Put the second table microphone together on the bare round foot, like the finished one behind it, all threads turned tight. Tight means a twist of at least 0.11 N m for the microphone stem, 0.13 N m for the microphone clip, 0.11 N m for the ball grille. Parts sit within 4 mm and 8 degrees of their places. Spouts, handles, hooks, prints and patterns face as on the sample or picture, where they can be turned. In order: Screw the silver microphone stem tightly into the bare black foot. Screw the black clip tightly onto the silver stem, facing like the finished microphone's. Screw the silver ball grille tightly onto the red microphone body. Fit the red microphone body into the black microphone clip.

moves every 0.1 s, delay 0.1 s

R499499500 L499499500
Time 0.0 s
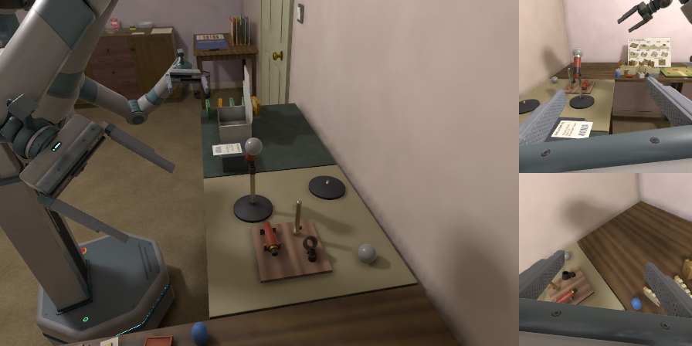C535 R455585348585550481459540418128e429502422 L433609543527507404405488472128e349658601

R499497500 L499498500
R499494500e501496502 L499494500e501495500
R498488500e501490502 L498489500e500489500
R498482500e501483501 L498482500e500482499
R498476500e501478502 L498477500e500477500
R498471500e500475504 L499471500e502473500
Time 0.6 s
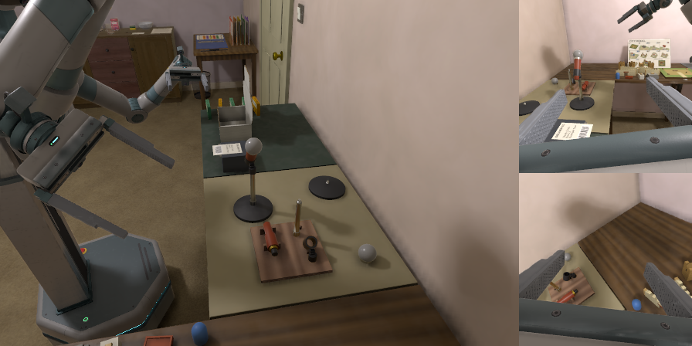C535 R456582348585550482459540418128e428499422 L433606543527507404405488472128e349655601

R499468500e499473506 L499468500e503471501
R499468500e499473506 L499468501e503471501
R498470500e500474504 L498471501e502473501
R498474500e502476502 L498474500e500475500
R498475500e502476502 L498474500e500475499
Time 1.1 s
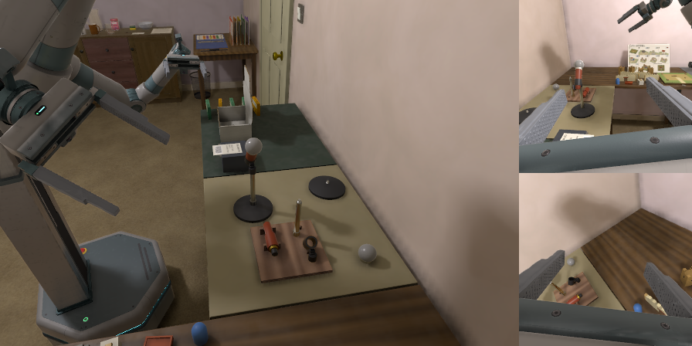C535 R456569348585550481459540418128e428487423 L433593543527507404405488472128e350643602

R499474500e502475502 L499474500e501474500
R499474501e502475502 L499474500e501474499
R498473501e501475502 L499474500e501474500
R498474501e501476502 L498474500e500475499
R498473500e501475502 L498474500e501474500
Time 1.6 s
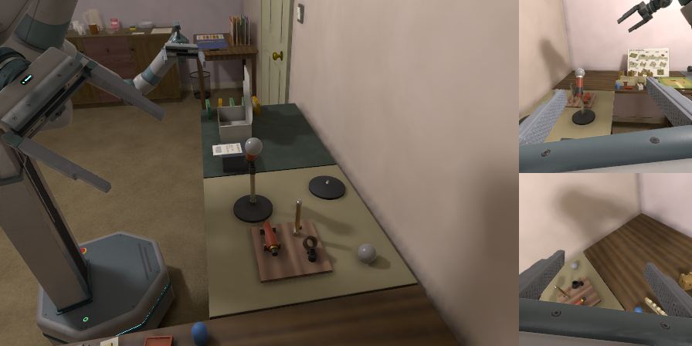C535 R456558349585550482459540418128e428476423 L433582543527507404405488472128e350632602

R499473500e501475502 L498473500e501474500
R499474500e502475501 L499474500e501474500
R498473500e501475502 L499473500e501473500
R498473500e502475502 L499473500e501474500
R498473500e501475502 L498473500e501474500
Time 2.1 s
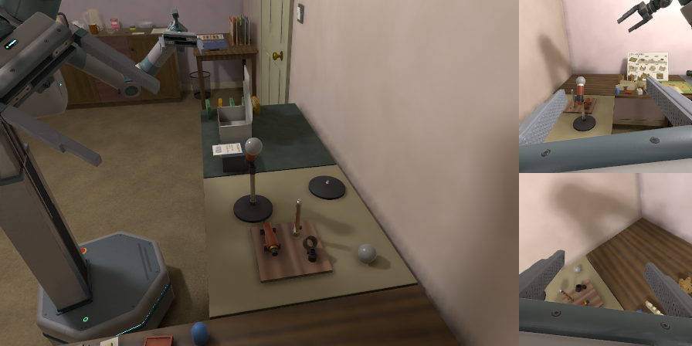C535 R456547349585550482459540418128e428465423 L433571543527507404405488472128e350620602

R498473500e501475502 L498474500e501474499
R498473500e501475502 L498474500e501474499
R498474500e502475502 L499474500e501474499
R499475500e502476501 L499475501e500474499
R499478500e504477499 L499478501e499476499
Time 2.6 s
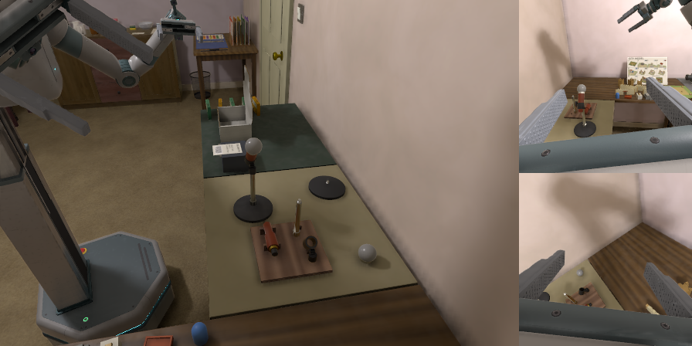C535 R455535348585550481459540418128e428453423 L433560543527507404405488472128e350609601

R499483500e504482498 L498483500e498481498
R498489500e503489499 L498489500e499488499
hold
hold
hold
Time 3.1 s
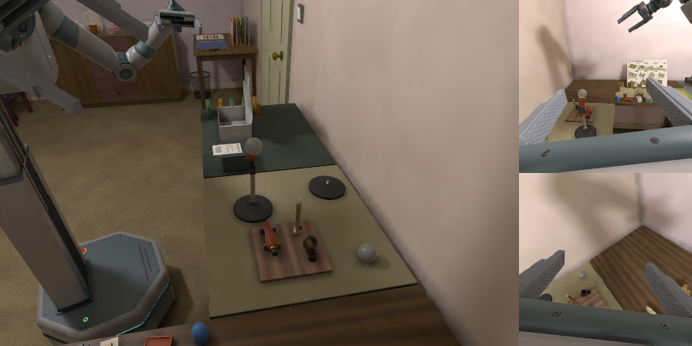C535 R455529348585550482459540418128e429446422 L433553543527507404405488472128e349602601

R502500505499499501500 L499499498500500505500
R506504509498498503500 L498499495501499511500
R515510519496496507500 L498500490502498523500
R523515527494494510500 L497501487503496534500
R530519536492492513500 L497501483504493543500
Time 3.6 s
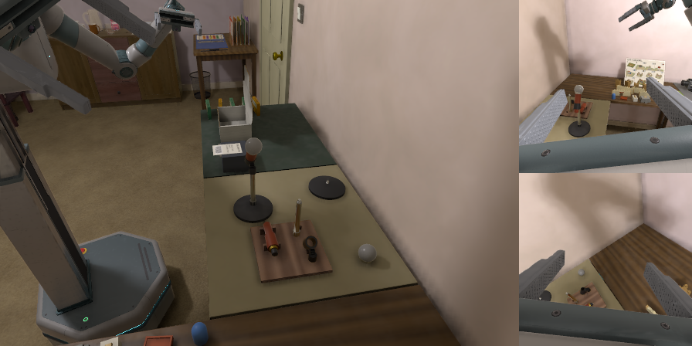C535 R458531351583553482459537417128e431448426 L433554541527512404407477471128e349600603

R534523541492490514500 L497502481505489549500
R536524543492489515500 L496501479506486551500e517462522
R536525543492488515500 L496501479506483551500
R535525542492487515500 L495501479506481550500
R535525542493487515500 L495501480507478550500
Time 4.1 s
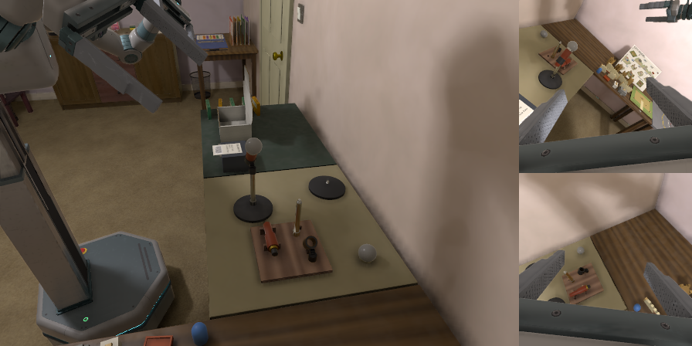C535 R474541368573567487466518408128e440460451 L432555533524538411450426455128e355585613

R536524543494487515500 L496501480507475549500
R536524543494486515500 L496500480508472547500
R536524543494486514500 L496500480509470545500
R536524543495485514500 L496500480510468543500e534456493
R536524543496485513500 L495500480510465541500e535457488
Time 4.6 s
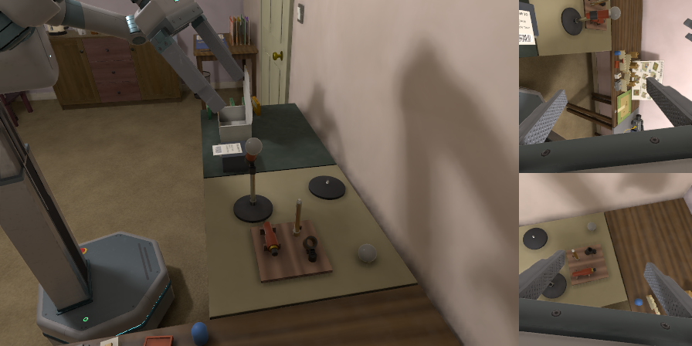C535 R490552387557582493483503401128e443474472 L431556524518564425528424442128e367565617

R536523543496485513500 L495499480511463539500
R535523542497484513500 L495499481512461537500
R535522542498484513500 L496499482513460535500
R533521540498485512500 L496499483513461531500
R529519536499486510500 L496498484512464526500
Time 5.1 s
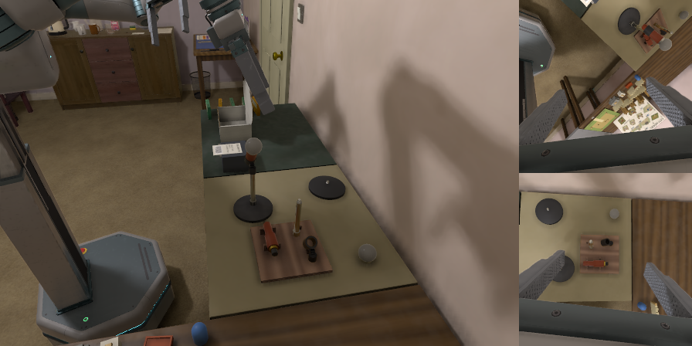C535 R507563405540592499507496400128e444486481 L430556516510584446589468467128e382545610

R522514528499489507500 L496498488510472519500
R514509519500493505500 L496498493507480512500
R506504511 L496499497504489506500
L497499499
hold
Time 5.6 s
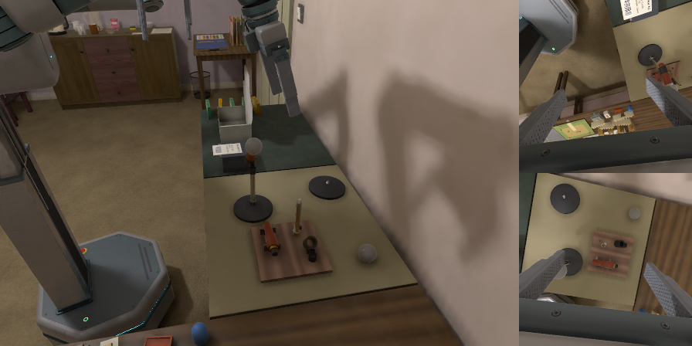C535 R517569416529596503522497402128e447493482 L429556511504592462600497503128e390533603

hold
hold
R499498500500499500500
hold
R498498500
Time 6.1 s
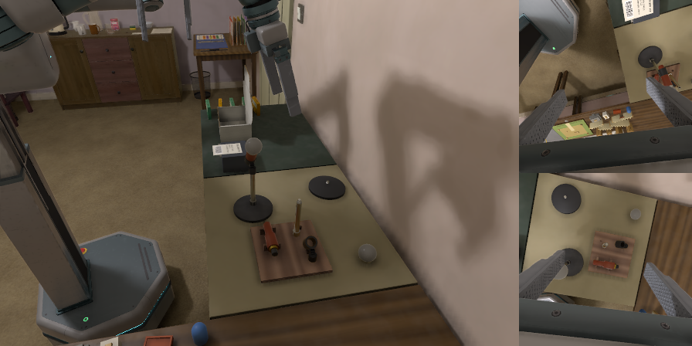C535 R517569417529596503522497403128e447493482 L429556511504592462600498504128e390533602

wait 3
R497498500 L497498500
R497497500
L497498500
hold
hold
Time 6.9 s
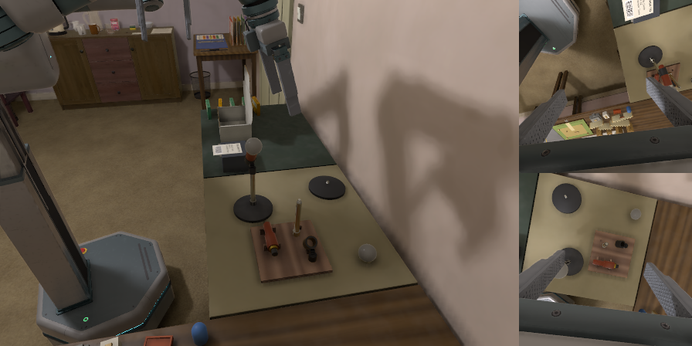C535 R516569417529596503522497403128e447493482 L428556511504592462600498504128e390532603

hold
B501499500
B503494497
B508486493
B513477489
L503500496500500501500 B517469485
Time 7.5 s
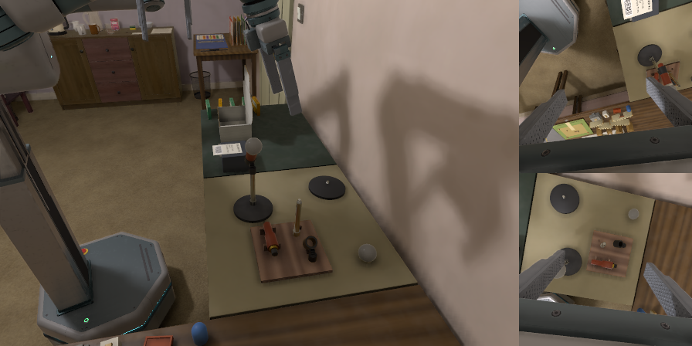C535 R517568414529596503521496402128e449493479 L430555509504592462600497503128e394532600

B521461482
B525454479
B527449476
B529445474
B530443472
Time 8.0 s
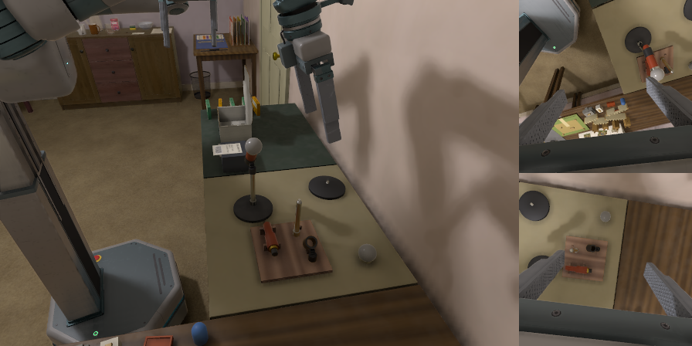C535 R534569384529596501514497401128e470493454 L454556485500592461600498495128e424533579

R498499499 B531442472
B531441472
B531442472
B529445473
B527450476
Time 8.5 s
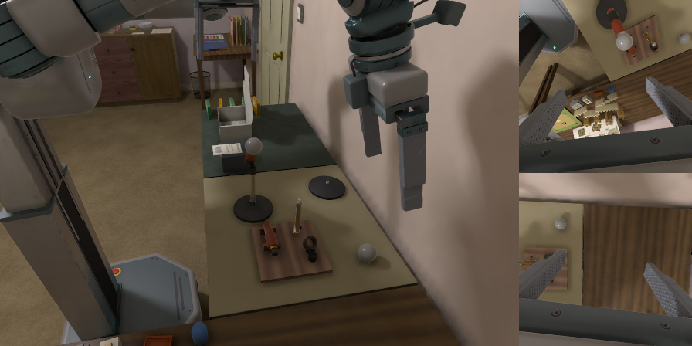C535 R552569339529596498504497400128e496493416 L484556448496592462599498485128e463532545

B524455479
B521461481
B517469484
B513477489
B509485493
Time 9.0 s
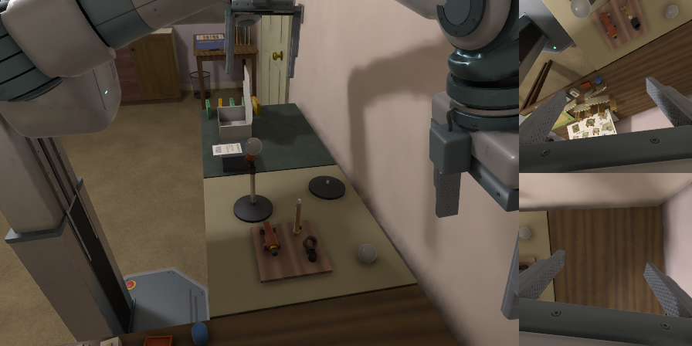C535 R562569304528596496496497400128e512492387 L502556419493592462597498477128e490532518

hold
hold
hold
hold
hold
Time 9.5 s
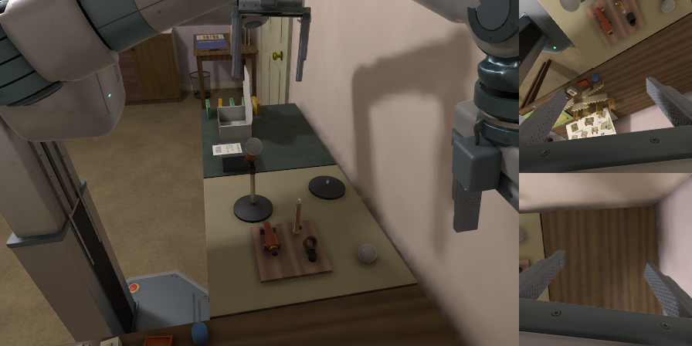C535 R563568300529596495494497400128e515492382 L505555416492592462597498476128e494532514

hold
hold
hold
hold
hold
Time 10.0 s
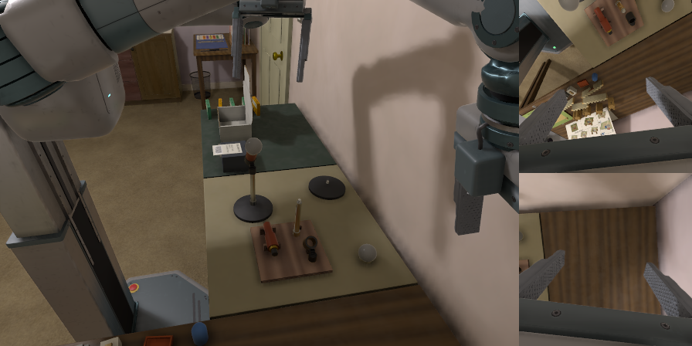C535 R563569299528596495494497400128e515493382 L506556414492592462597498476128e494532513

hold
hold
hold
L501504499502498500460
L504511498504496500460
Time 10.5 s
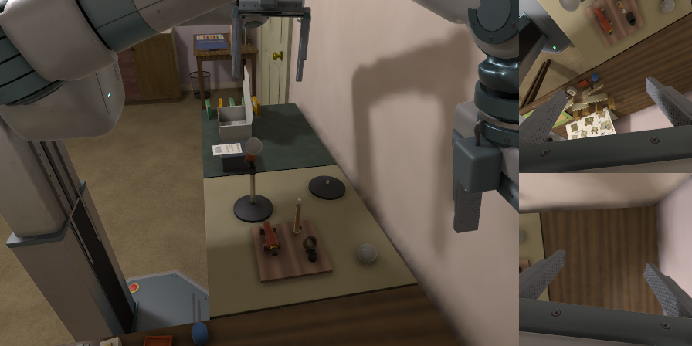C535 R563569300528596495494497400128e515493382 L505555415492592462597498476128e494532513

L510523497508493501460
L515535496511491501460
L518546496512490501467
L520554497512489500500
L519558499511490500500
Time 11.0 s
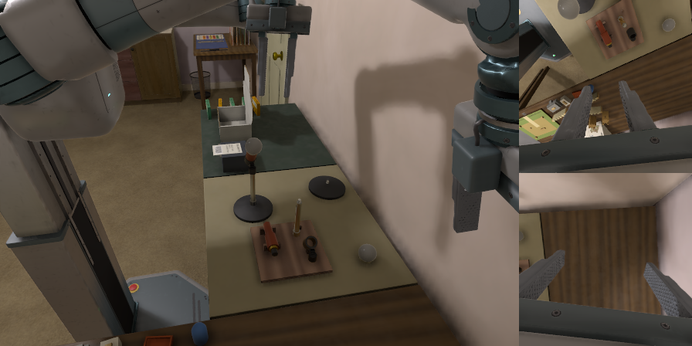C535 R563569300528596495494497400128e515493382 L510567413494596473599502486044e496534508

L518559501510491500500
L517559502508492499500
L516559503507493499500
L516559503507493498500
L515559503507493499500
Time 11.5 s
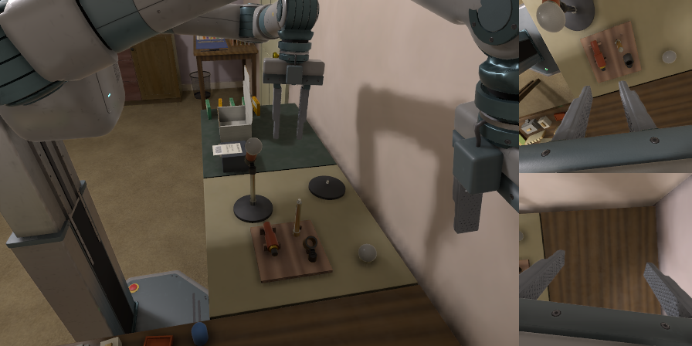C535 R563569299528596495494497400128e515493382 L519593413497599486600503499044e497543502

L515560503506494499500
L515560504506494498500
L514560505506495498500
L513558504505495498500
L510553504504496498500
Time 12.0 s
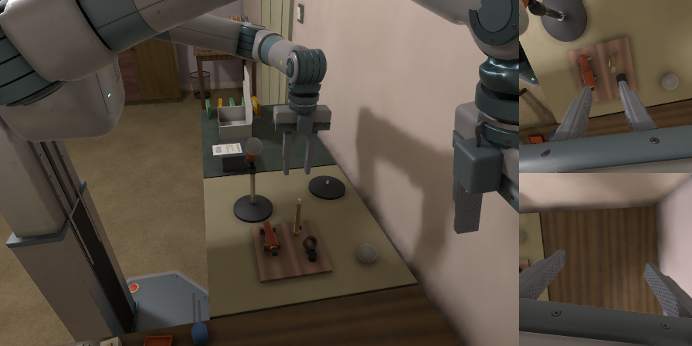C535 R563569299528596495494497400128e515493382 L526619414499600496600502509044e496555496

L507546503
L503535502501499499500
L500523501
L499512501
hold
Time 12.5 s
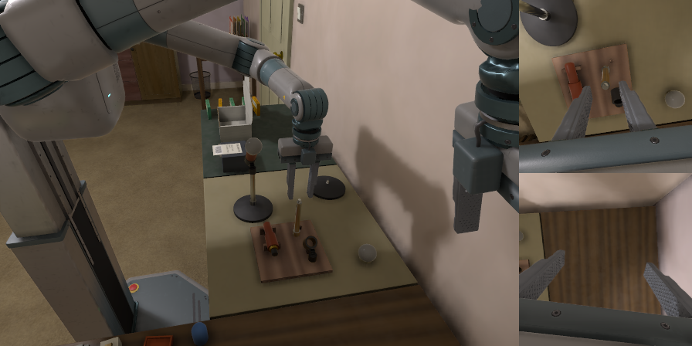C535 R563569299528596495494497400128e515493382 L529639415500600500599500513044e493564492

hold
hold
L499503501
L499508501
L499517501
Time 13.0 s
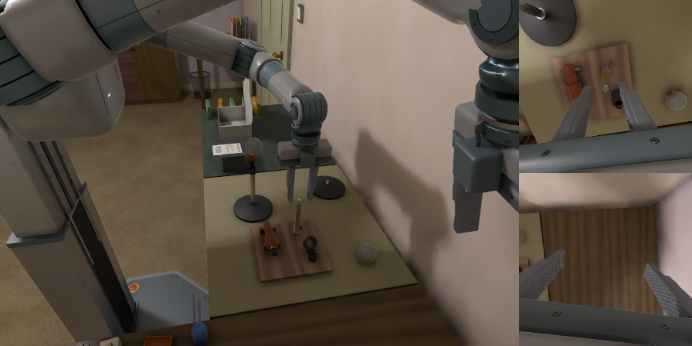C535 R563569299528596495494497400128e515493382 L529641415500600500599500513044e493565492

L499524500
L498529501
L498529501
L498523501
L498516500
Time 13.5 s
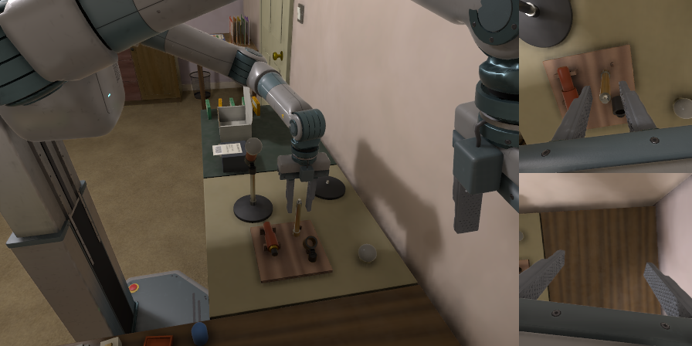C535 R563569299528596495494497400128e515493382 L529652415500600500599500513044e491570490

L499508500500499499500
hold
hold
L499499501500500500500
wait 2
L499499501500500500460
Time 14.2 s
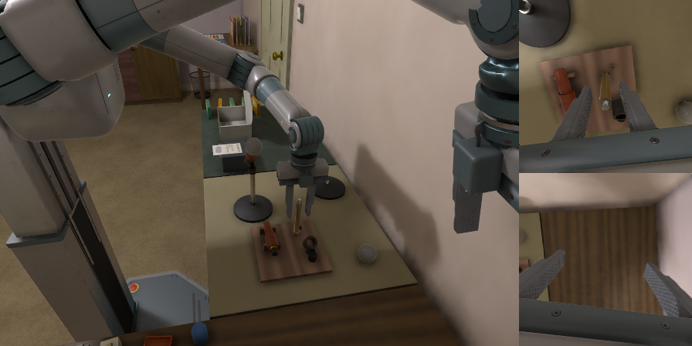C535 R563569299528596495494497400128e515493382 L529655415500600500599500513044e490573489

L499499501500500500460
L498499501500500500474
hold
L499495501
L499489501
L500477502
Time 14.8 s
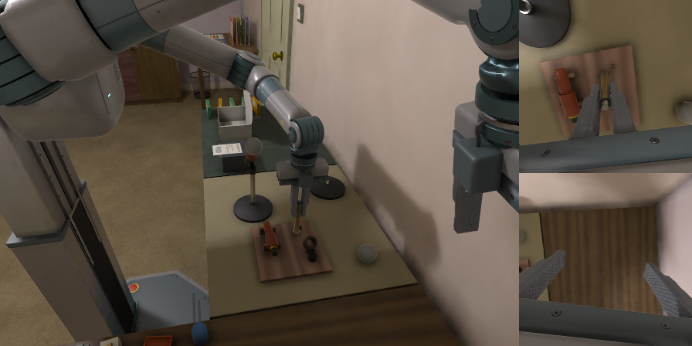C535 R563569299528596495494497400128e515493382 L529655415500600500599500513015e490573489

L502464505500499500500
L509460516500495500500
L519469533500489500500
L528482548500484500500
L532491555500482500500
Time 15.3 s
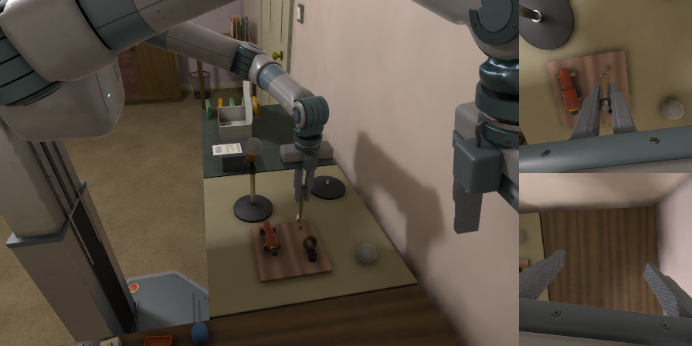C535 R563569299528596495494497400128e515493382 L533643419500600500598500519015e492566494

L533495558500482500500
L533497558500482500500
L532497558500482499500
L531497558500482499500
L531497559500482499500
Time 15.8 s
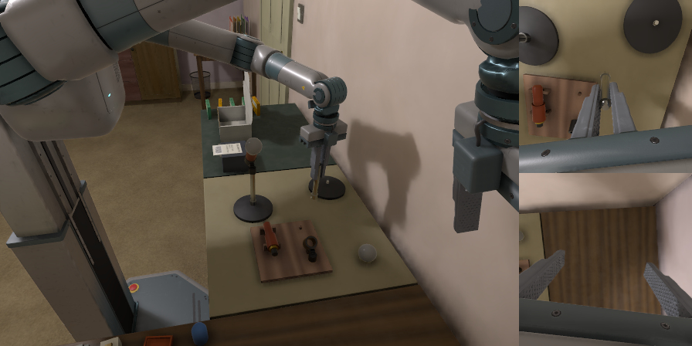C535 R563569300528596495494497400128e515493382 L548640444499600500590501544015e490564506

L531497560500482500500
L529498558500483500500
L526500554501484499500
L520505542501487499500
L512510526
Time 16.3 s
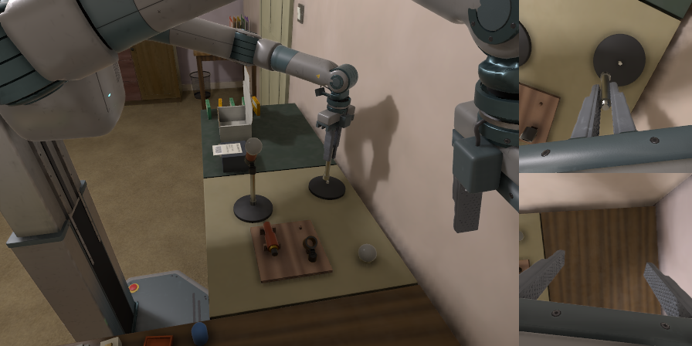C535 R563569300528596495494497400128e515493382 L561640469499600499575501566015e489561513

L504511512
hold
hold
hold
hold
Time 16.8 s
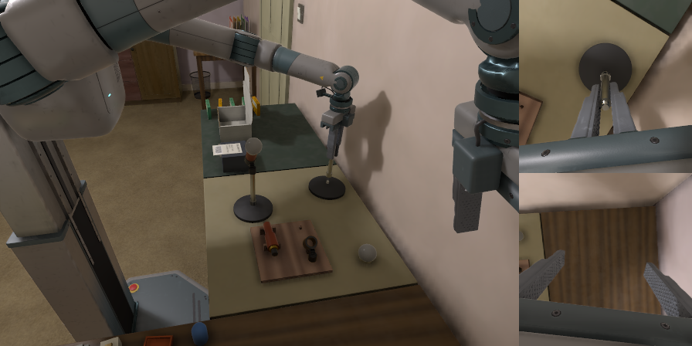C535 R563569300528596495494497400128e515493382 L565644475500600500570500571015e489562512

L499504501
L499509501
L498513501
L498513500
L499511501
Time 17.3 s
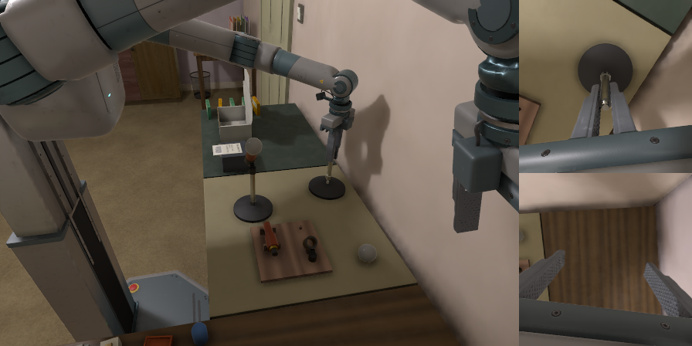C535 R563569300528596495494497400128e515493382 L565647476500600500570500571015e488563511

L499508501
L499505501
L498504500
hold
hold
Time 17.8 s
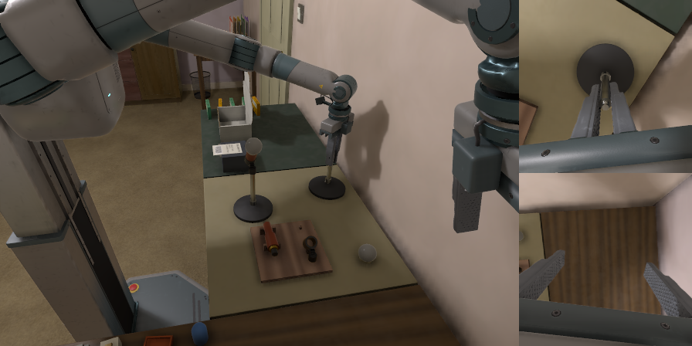C535 R563569299528596495494497400128e515493382 L565651475500600500570500571015e488565510

L499501501
hold
hold
L499501501500522500500
L498501501500545500500
L498501500500563500500
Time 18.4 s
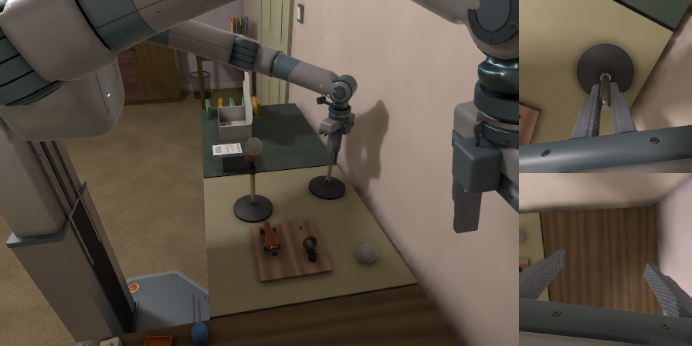C535 R563569299528596495494497400128e515493382 L565651475500600500579500561015e488565509

L498501500500568500500
L498501500500569500500
L498500500500570500500
L498500501500570500500
L498500501500570500500
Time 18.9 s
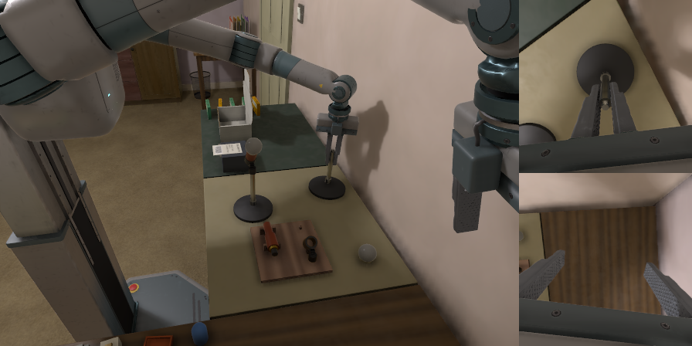C535 R563569300528596495494497400128e515493382 L565651475500600500594500466015e489563510

L497500501500569500500
L497500501500569500500
L498500501500569500500
L498500501500569500500
L498500501501569500500
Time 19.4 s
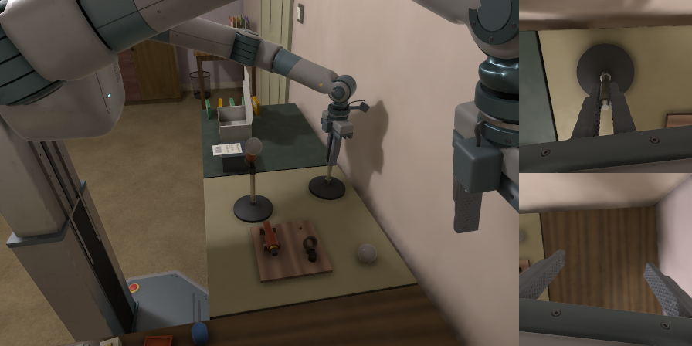C535 R563569299528596495494497400128e515493382 L565651475500600500518500402015e489561511

L498500501501569500500
L498500502501569500500
L498500502501569500500
L498500502501569500500
L498500502501569500500
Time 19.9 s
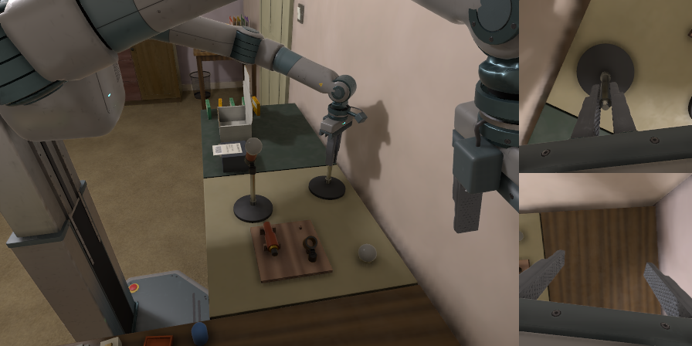C535 R563569299528596495494497400128e515493382 L565651476500600500424500435015e490559511

L499500502501569500500
L499500502501569500500
L499500502501569500500
L499500501501569500500
L499500501501569500500
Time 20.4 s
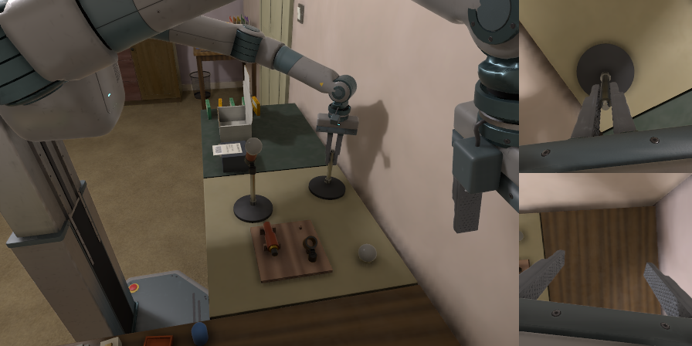C535 R563569299528596495494497400128e515493382 L565651476500600500405500532015e490558511

L499500501501570500500
L499500501501570499500
L499500501500569499500
L499500501500569499500
L499500501500565499500
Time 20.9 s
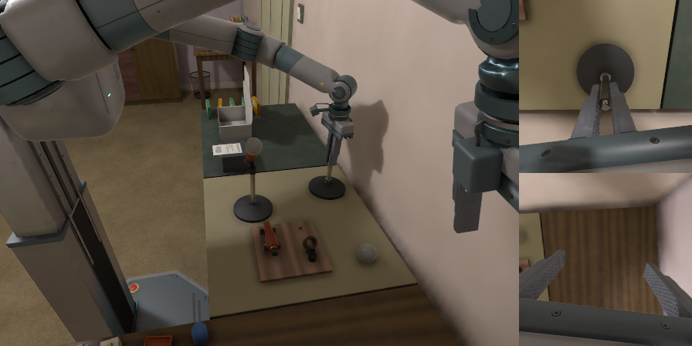C535 R563569299528596495494497400128e515493382 L565651476500600500480500598015e491557510

L499499501500546499500
L499499501500524499500
hold
hold
hold
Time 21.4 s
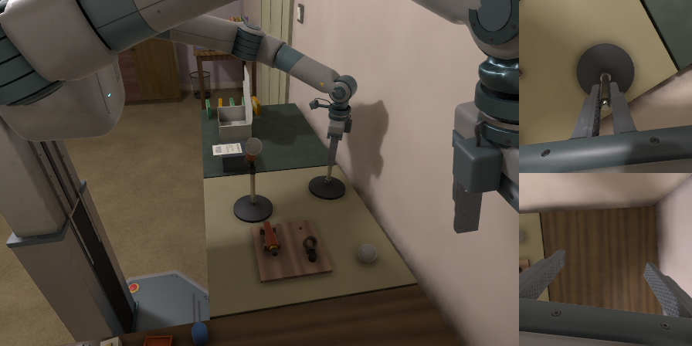C535 R563569299528596495494497400128e515493382 L565651475500600500530500595015e491556510

hold
L499500501500500500510
hold
hold
hold
L499498499500488499500
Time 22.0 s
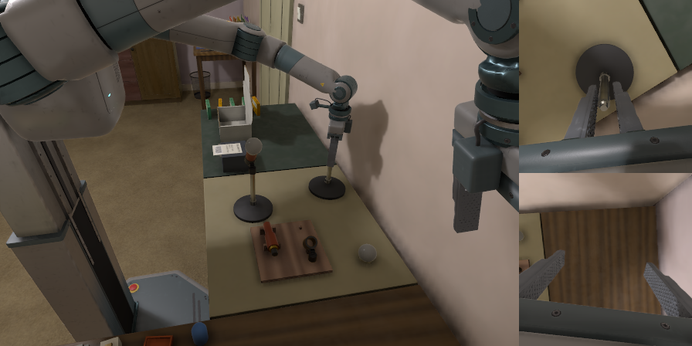C535 R563569300528596495494497400128e515493382 L565651476499600500530500595025e491557510

L498498500500468499500
L498498500500449500500
L498499500500439500500
L499499500500436500500
L499499500500435500500
